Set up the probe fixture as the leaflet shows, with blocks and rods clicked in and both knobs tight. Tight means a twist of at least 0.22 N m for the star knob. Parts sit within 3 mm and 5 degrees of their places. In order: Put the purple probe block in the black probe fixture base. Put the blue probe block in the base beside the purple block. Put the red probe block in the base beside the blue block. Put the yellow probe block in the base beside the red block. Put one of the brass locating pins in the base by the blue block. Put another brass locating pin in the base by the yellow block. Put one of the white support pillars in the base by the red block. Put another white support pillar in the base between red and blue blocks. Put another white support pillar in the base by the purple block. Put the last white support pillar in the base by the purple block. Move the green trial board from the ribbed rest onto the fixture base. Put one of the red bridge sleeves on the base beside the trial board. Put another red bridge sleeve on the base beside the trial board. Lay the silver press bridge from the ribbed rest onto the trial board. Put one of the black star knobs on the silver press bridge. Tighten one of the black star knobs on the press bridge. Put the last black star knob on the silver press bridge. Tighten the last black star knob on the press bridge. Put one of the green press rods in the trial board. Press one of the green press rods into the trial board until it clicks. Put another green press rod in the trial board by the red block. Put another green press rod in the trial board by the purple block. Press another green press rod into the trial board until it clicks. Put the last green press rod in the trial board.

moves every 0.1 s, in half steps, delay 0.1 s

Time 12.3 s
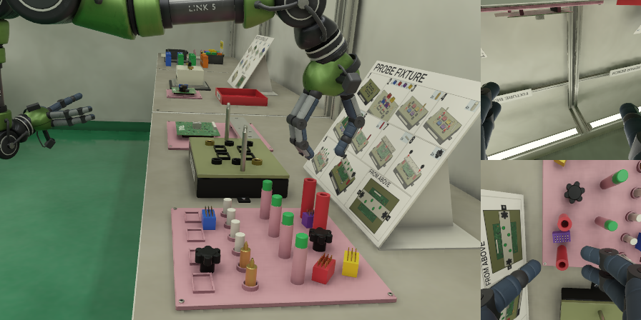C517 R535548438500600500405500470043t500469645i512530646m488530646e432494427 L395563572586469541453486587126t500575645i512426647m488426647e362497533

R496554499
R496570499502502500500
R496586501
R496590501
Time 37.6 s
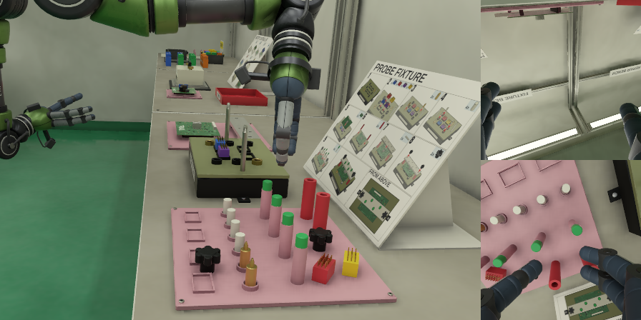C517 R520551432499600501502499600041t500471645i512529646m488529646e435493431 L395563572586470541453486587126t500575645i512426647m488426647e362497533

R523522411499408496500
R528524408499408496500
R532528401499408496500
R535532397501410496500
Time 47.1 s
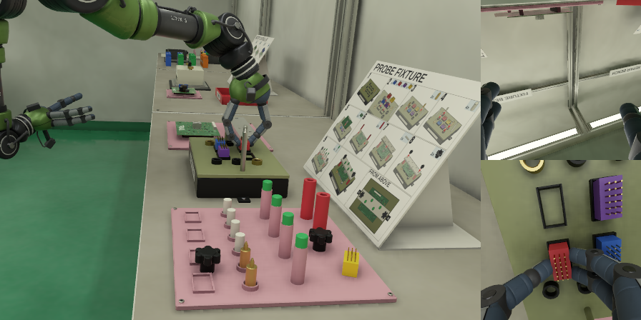C517 R505566515496600500401496489014t500484644i512515645m488516646e430490454 L395563572586469541453487587126t500575645i512426647m488426647e361496533

R499516498
R497520497
R497522497
R497526497
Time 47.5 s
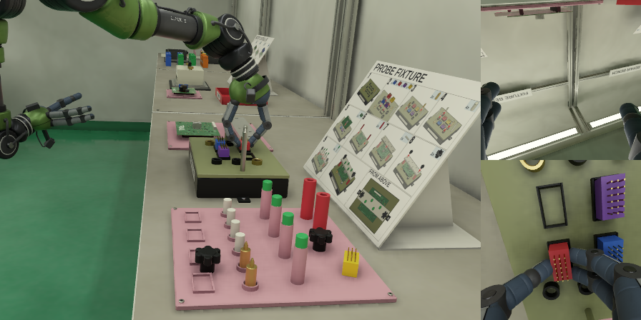C517 R505567515497600500401497489014t500485644i512515645m488516645e430490454 L395563572586469541453487587126t500575645i512426647m488426647e361496533

R499528498t500515494i500488496m500488496
R502500499500500500500
R499500498
hold
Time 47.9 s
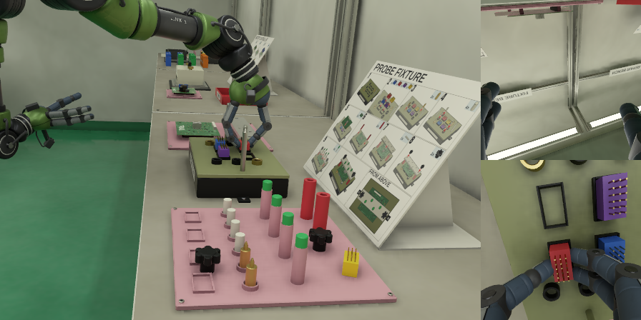C517 R505567515497600500401497489014t500485643i512516645m488517645e430490454 L395563572586469541453487587126t500575645i512426647m488426647e361497533

hold
hold
hold
R497500497500500502500
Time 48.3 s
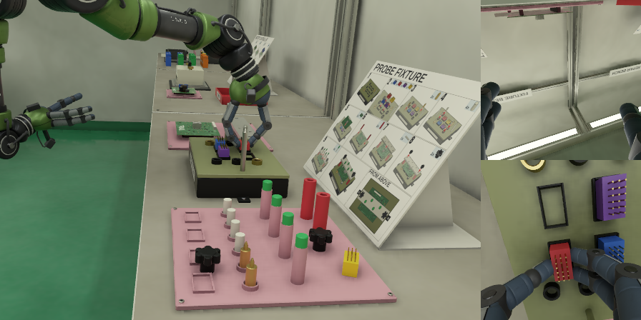C517 R505567515497600500401497489014t500485643i512516645m488517645e430490454 L395563572586469541453487587126t500575645i512426647m488426647e361497533

R497496497
hold
hold
hold
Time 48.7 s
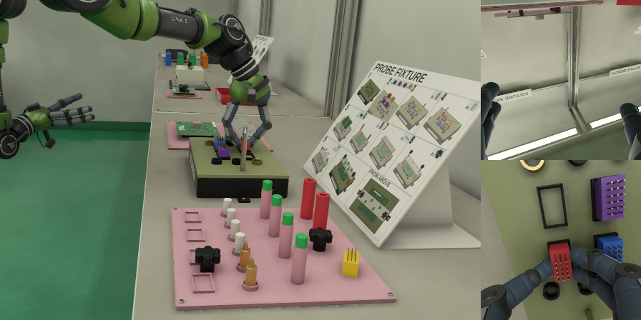C517 R505567515496600499401496489014t500485644i512516645m488517646e430490454 L395563572586469541453487587126t500575645i512426647m488426647e361497533

hold
Rt500508497i500493498m500494498
Rt500501500i500501500m500501500
Rt500499500i500502500m500502500
Rt500498500i500503500m500503500
Rt500498500
Ri500502500m500501500
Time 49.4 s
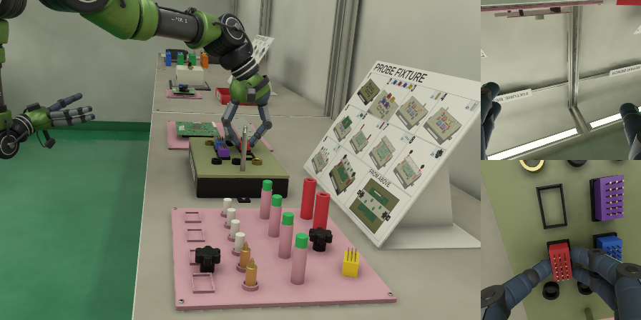C517 R504566515496600499401496489020t500482644i512518646m488520646e430490454 L395563572586469541453487587126t500575645i512426647m488426647e361497533

Rt500499499
hold
R498488500
R498470500t500499501m500501500
R500456492t500497501i500502500
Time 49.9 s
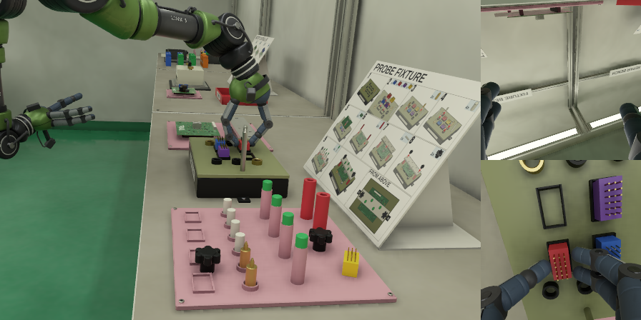C517 R504564515496600499401496489023t500480644i512520646m488521646e430490453 L395563572586469541453487587126t500575645i512426647m488426647e361497533

R503452480t500497502i500502501m500502501
R511454455498502500500t500497501
R522454427498504500500
R530456400496508499500
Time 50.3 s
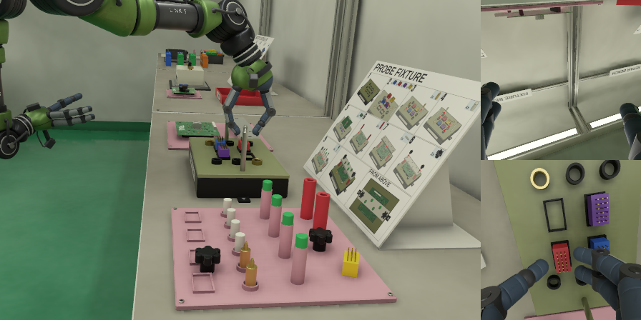C517 R506557509496600499401496490028t500477645i512522647m488522647e428492449 L395563572586469541453487587126t500575645i512426647m488426647e361497533

R536454385496508499500
R536454375496510499500
R537456373496512499500
R537470371495512497500
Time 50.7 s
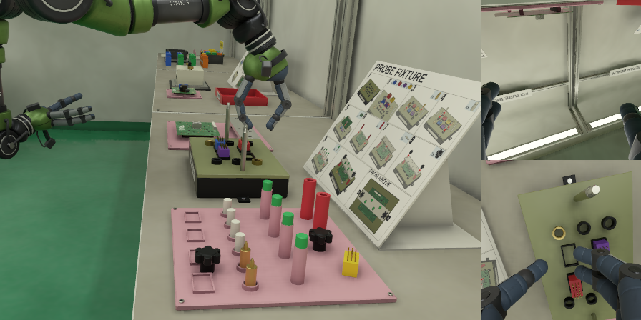C517 R513549489497600498400497496028t500477645i512522647m488522647e426495441 L395563572586469541453486587126t500575645i512426647m488426647e361497533

R539488370494514499500
R539506370494514499500
R540518368494514499500
R540524368492514498500
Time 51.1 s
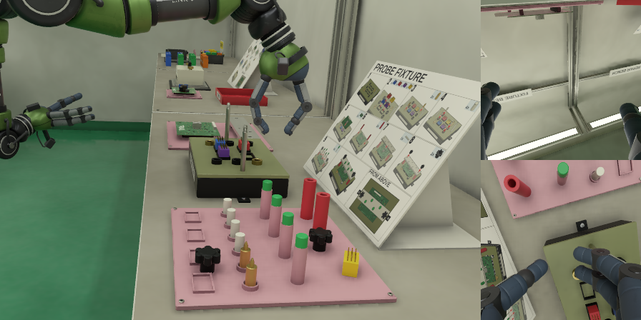C517 R520549467497600495400497504028t500477645i512522647m488522647e425496435 L395563572586469541453486587126t500575645i512426647m488426647e361497533

R539526370492514498500
R539526370492514498500
R539524370495514497500
R539526370495514497500
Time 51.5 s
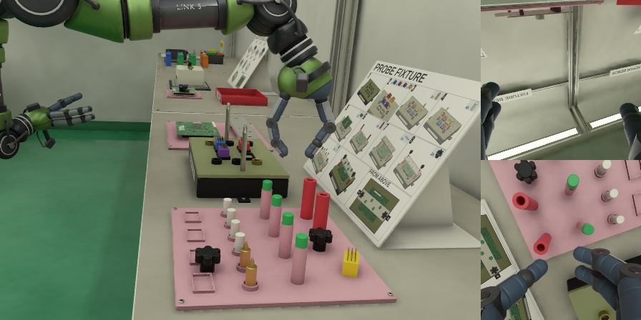C517 R528553444497600492401498513028t500477645i512522647m488522647e428495431 L395563572586469541453486587126t500575645i512426647m488426647e361497533

R539526370494514499500
R539530370494514499500
R539536372494512499500
R538544377494510499500
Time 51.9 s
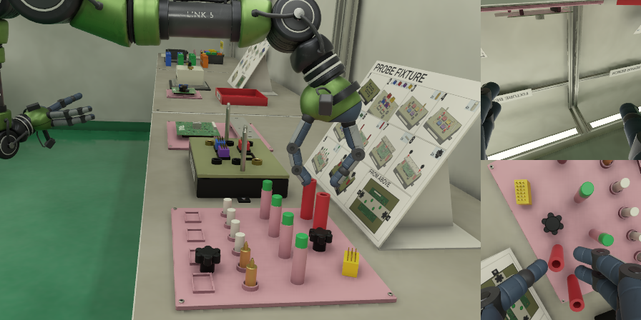C517 R535559422497599489402499520028t500477645i512522647m488522647e434493427 L395563572586469541453486587126t500575645i512426647m488426647e361497533

R534546385494508499500
R530542402496506499500i500501500
R522534425
R514522452499502498500
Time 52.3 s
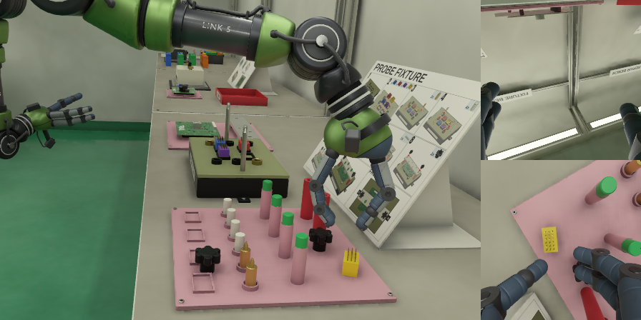C517 R541567403496599487403500524028t500477645i512523647m488522647e442490422 L395563572586469541453486587126t500575645i512426647m488426647e361497533

hold
R500502490
hold
hold
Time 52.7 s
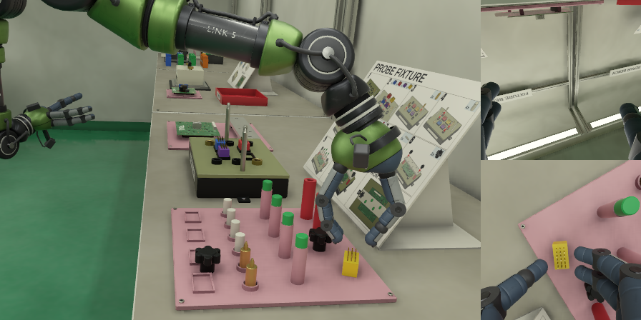C517 R541568401497599487403500525029t500477645i512523647m488522647e443489421 L395563572586469541453486587126t500575645i512426647m488426647e361497533

hold
hold
R498498501
R497498503
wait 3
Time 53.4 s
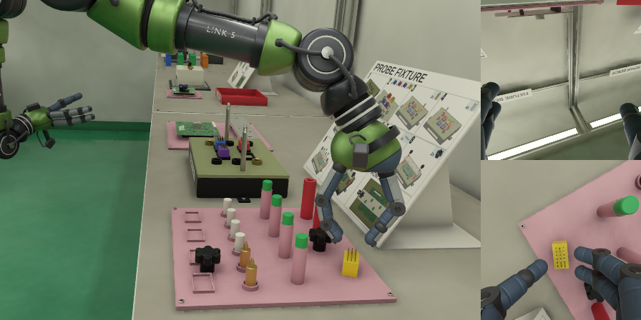C517 R541568402497599487403501525029t500477645i512523647m488522647e443489421 L395563572586469541453486587126t500575645i512426647m488426647e361497533

R500510500
R500522500
R500532500
R500536500
R498534500
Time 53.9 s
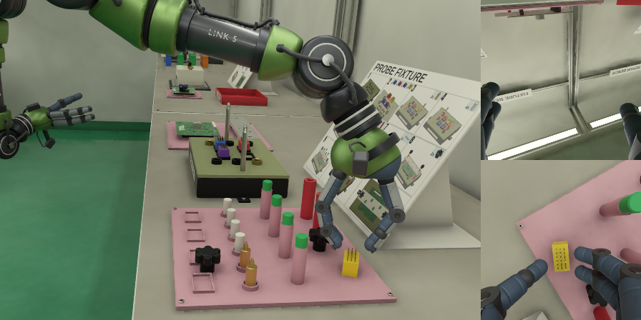C517 R542572402497599487403500525029t500477645i512523647m488522647e445488421 L395563572586469541453486587126t500575645i512426647m488426647e361497533

R498526500500500500500
R498516500
hold
hold
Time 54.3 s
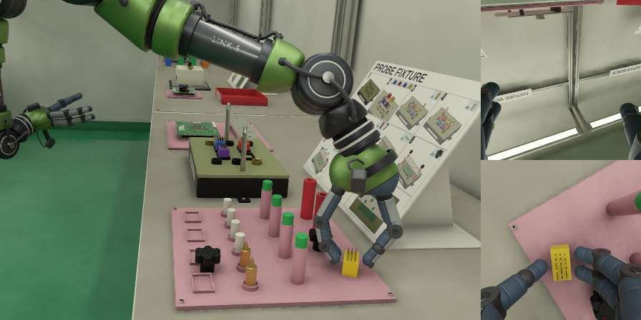C517 R542577402497599487403500525029t500477645i512523647m488522647e447487420 L395563572586469541453486587126t500575645i512426647m488426647e361497533

hold
hold
Rt500508500i500491500m500491500
Rt500503500i500498500m500498500
R498498501t500507498i500493498m500493498
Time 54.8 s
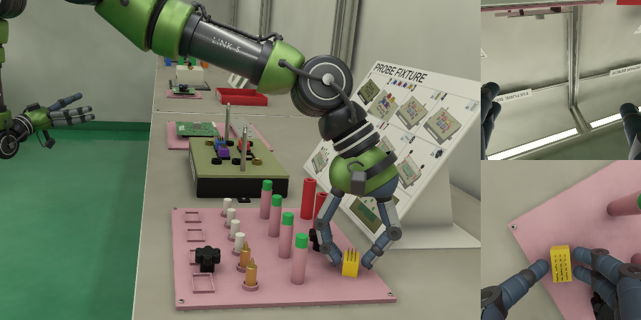C517 R542577402497599487403500525020t500481645i512519647m488518647e447487420 L395563572586469541453486587126t500575645i512426647m488426647e361497533

Rt500504501i500494500m500494500
Rt500503501i500495500m500495500
Rt500503499i500498499m500498499
Rt500511494i500493496m500493496
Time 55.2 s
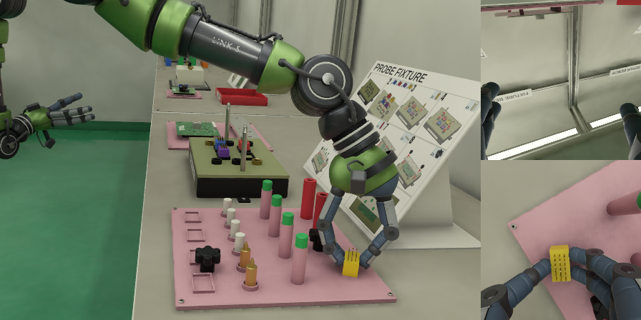C517 R542576402497599487403500525017t500482646i512516647m488516647e447487420 L395563572586469541453486587126t500575645i512426647m488426647e361497533

Rt500517491i500488494m500488494
R498490500i500487495m500487495
R497474503t500516493i500486495m500485495
R492456517t500515494
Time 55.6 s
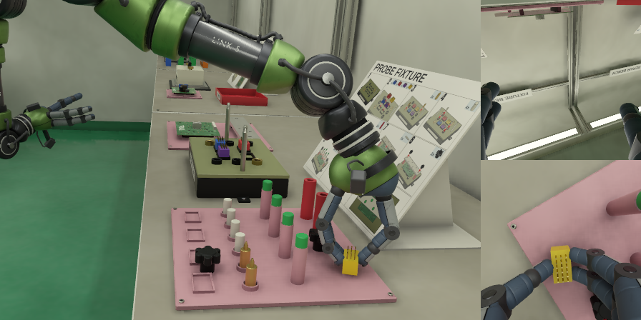C517 R542575402497599487403500525014t500485644i512516646m488516646e446488421 L395563572586469541453486587126t500575645i512426647m488426647e361497533

R484438539500498500500
R477426562500496500500
R470420583500492500500
R464422598500490502500
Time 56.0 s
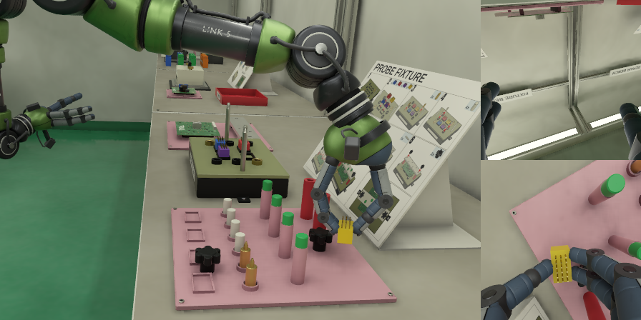C517 R539564411498599486403501523014t500485644i512516646m488516646e438492424 L395563572586469541453486587126t500575645i512426647m488426647e361497533

R459432610500488502500
R457446617500486502500
R456460623500484500500
R453468627502484500500
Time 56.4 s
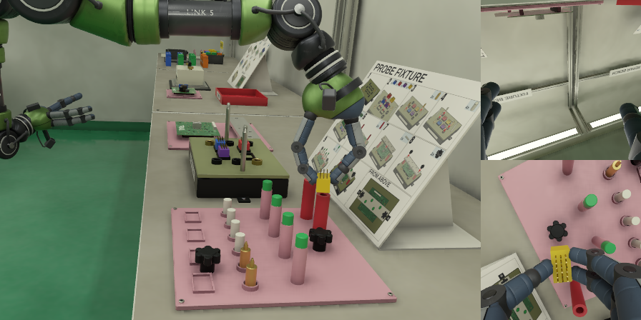C517 R531553433499599486401501514014t500485644i512516646m488516646e430495429 L395563572586469541453486587126t500575645i512426647m488426647e361497533

R451474628502482500500
R453476629502482500500
R453478629500482502500
R455476629500482502500
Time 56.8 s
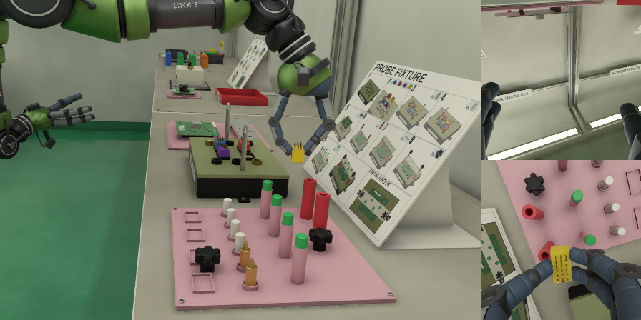C517 R524550452500599486400501504014t500485644i512516646m488516646e425496433 L395563572586469541453486587126t500575645i512426647m488426647e361497533

R453476629500482500500
R453478627502482500500
R454484623502482500500
R457502617502484500500
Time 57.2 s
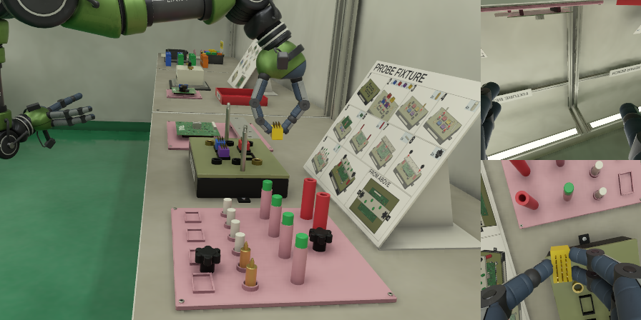C517 R516546474501599485400500494014t500485644i512516646m488516646e423496438 L395563572586469541453487587126t500575645i512426647m488426647e361497533

R459530610502488500500
R464554600502490500500
R465568593500492500500
R471566577500492500500
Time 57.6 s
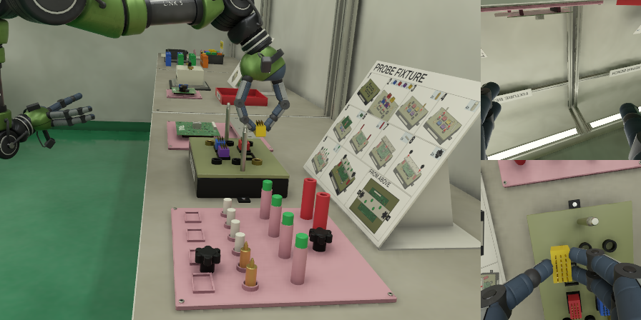C517 R510554492502599486401500487014t500485644i512516646m488516646e424494443 L395563572586469541453487587126t500575645i512426647m488426647e361497533

R475554560
R485534537502496500500
R490518518
R495506505
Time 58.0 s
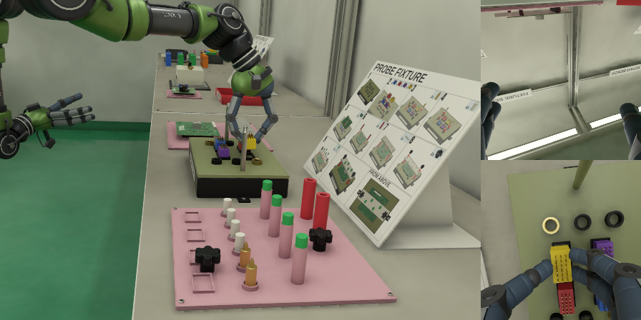C517 R507561500502599486401500484014t500485644i512516646m488516646e426493447 L395563572586469541453487587126t500575645i512426647m488426647e361497533

hold
hold
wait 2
Rm500485493
R499498496
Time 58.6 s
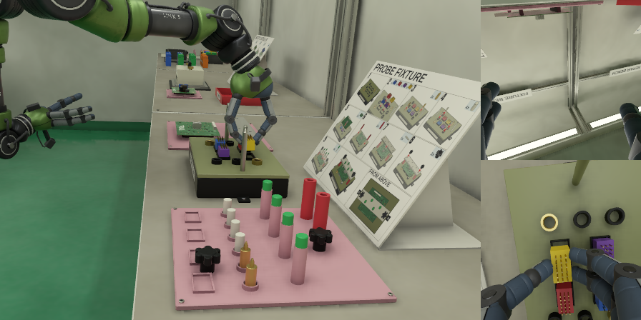C517 R507561501502599486401500484014t500485644i512516646m488516646e426493447 L395563572586469541453487587126t500575645i512426647m488426647e361497533

hold
hold
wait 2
R498500500
R500504500500500502500
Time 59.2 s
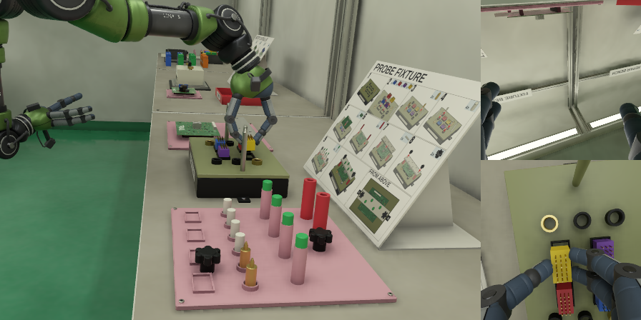C517 R507561500502599486401500484014t500485644i512516646m488516646e426493447 L395563572586469541453487587126t500575645i512426647m488426647e361497533

R500506500499500504500
R500508498
R499508498499498504500
R499508498499498504500
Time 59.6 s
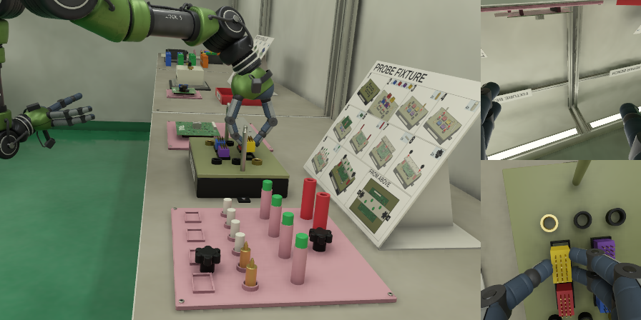C517 R507563500500599486401498484014t500485644i512516646m488516646e427493448 L395563572586469541453487587126t500575645i512426647m488426647e361497533

R499508498
R499510498500500502500
R499512498
R499512498
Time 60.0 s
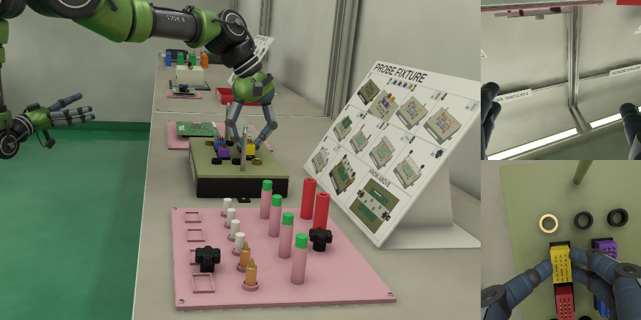C517 R507565500499599485401496483014t500485644i512516646m488516646e428492449 L395563572586469541453487587126t500575645i512426647m488426647e361497533

R499510498
R499510498
R498510500
R498512500
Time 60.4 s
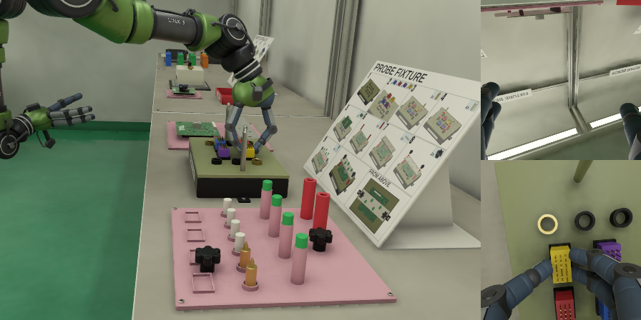C517 R507566500499599485401496484014t500485644i512516646m488516646e428492449 L395563572586469541453487587126t500575645i512426647m488426647e361496533

R498516500
R499520498
R499524498
R499526498t500514495
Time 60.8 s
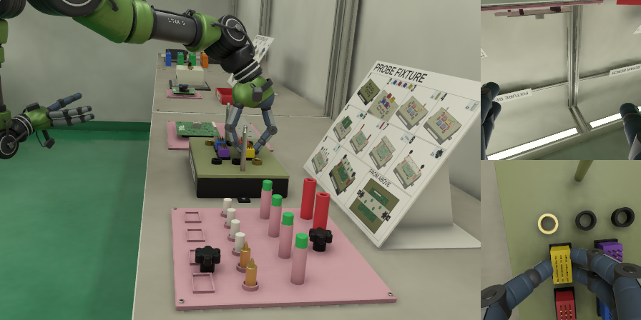C517 R507567500499599485401497483014t500485643i512516646m488516645e429492449 L395563572586469541453487587126t500575645i512426647m488426647e361496533

R499530498t500515494m500486496
R500500500
hold
hold
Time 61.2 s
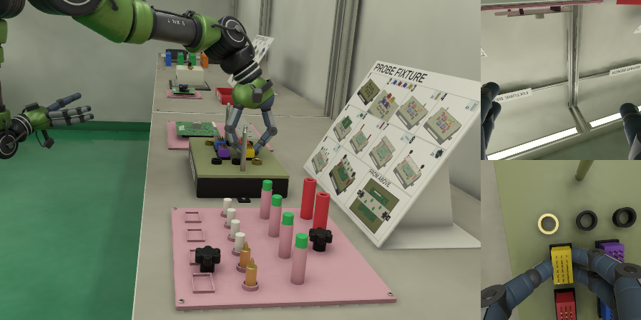C517 R507567500499599485401496483014t500485643i512517646m488516646e429492449 L395563572586469541453487587126t500575645i512426647m488426647e361497533

hold
R498502500
hold
R498500500
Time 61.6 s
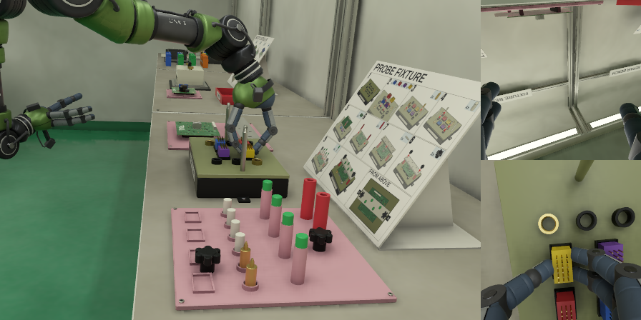C517 R507567500498599485401496484014t500485643i512517646m488517646e428492449 L395563572586469541453487587126t500575645i512426647m488426647e361497533

R498498500
R498496500
hold
hold
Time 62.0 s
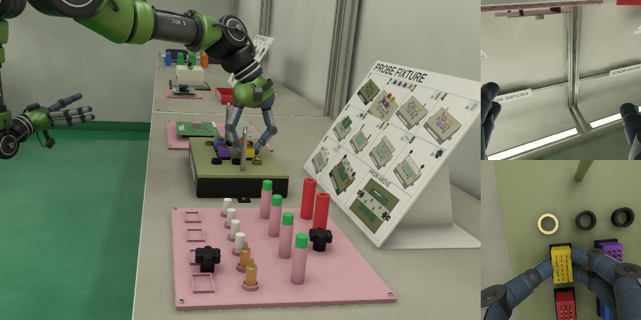C517 R507567500498599485401496484014t500485644i512517646m488516646e428492449 L395563572586469541453487587126t500575645i512426647m488426647e361497533

hold
Rt500508497i500493498m500493498
Rt500501500i500500501m500500501
Rt500499500i500501500m500501500
Rt500497500i500502500m500503500
Ri500502499m500502499
hold
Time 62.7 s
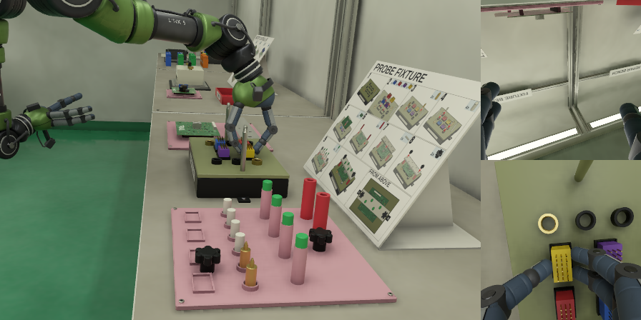C517 R507566501499599485401496483021t500482644i512520646m488520646e428492449 L395563572586469541453487587126t500575645i512426647m488426647e361497533

Rm500502500
Rt500498501i500501500
R497490497t500497501i500501500
R497470497t500497501
R498454493
R498444483500502500500t500498500
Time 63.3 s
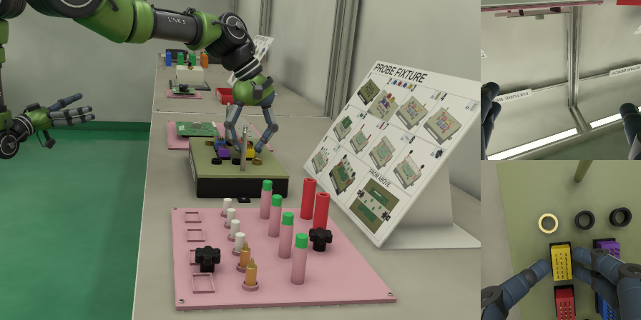C517 R507564500499599485401496483025t500479645i512521646m488521647e427492448 L395563572586469541453487587126t500575645i512426647m488426647e361497533

R497438462500504500500
R496426437502508500500t500499500
R498420415502514500500
R496418398502518500500
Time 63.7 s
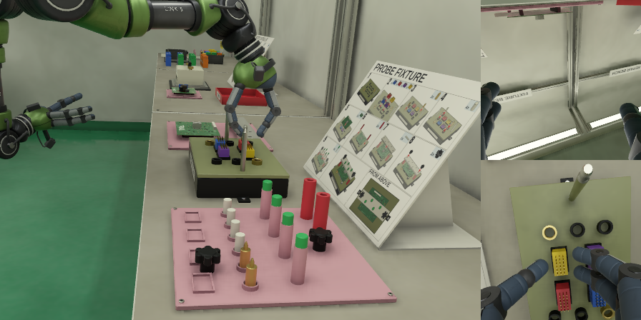C517 R507552494498599486401496486026t500477645i512521646m488521647e423495443 L395563572586469541453487587126t500575645i512426647m488426647e361497533

R495434386504522501500
R495458375504526499500
R495490367504530499500
R495514365504534499500
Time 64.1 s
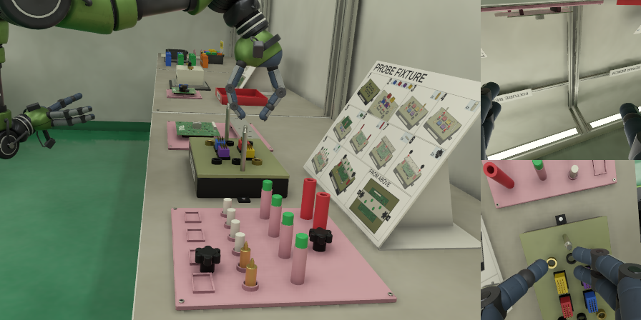C517 R506542471497599490400497502026t500477645i512521646m488521647e417497434 L395563572586469541453486587126t500575645i512426647m488426647e361497533

R495532365504536499500
R495538365505536497500
R495542365505536497500
R495542367505536497500
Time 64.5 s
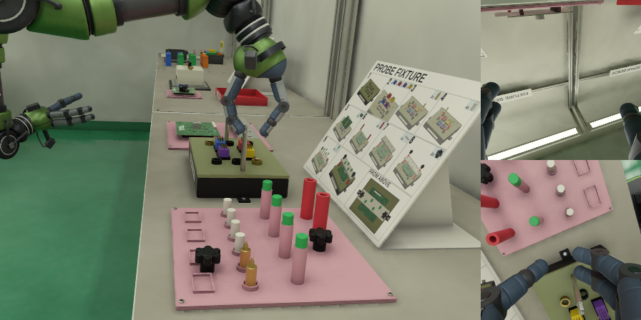C517 R506547451496600493402497520026t500477645i512521646m488521647e410499428 L395563572586469541453486587126t500575645i512426647m488426647e361497533

R495542367505536497500
R495544367505536497500
R495544367503534497500
R495544367503530497500
